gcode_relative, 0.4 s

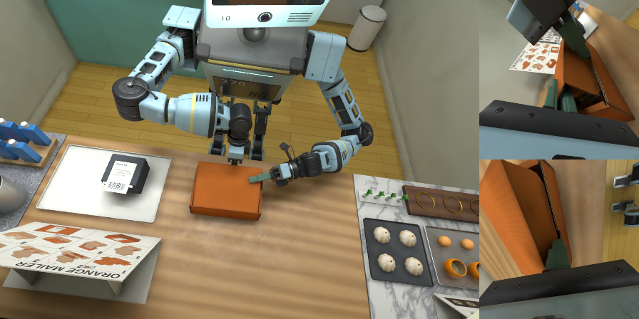R 438 -2 98, 24 1 -97, -97 -3 -24, 0. L 491 65 115, 34 -92 -16, -38 2 -92, 7. Base. Camera 874 2 898, -50 1 -86, -12 99 8

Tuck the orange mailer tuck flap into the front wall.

T1 G91 G1 X7.2 Y-21.9 Z43.5 A-0.2 B4.3 C0.0 S0.0
T2 G91 G1 X-0.9 Y0.1 Z-3.1 A-0.2 B-1.9 C0.1 S0.1
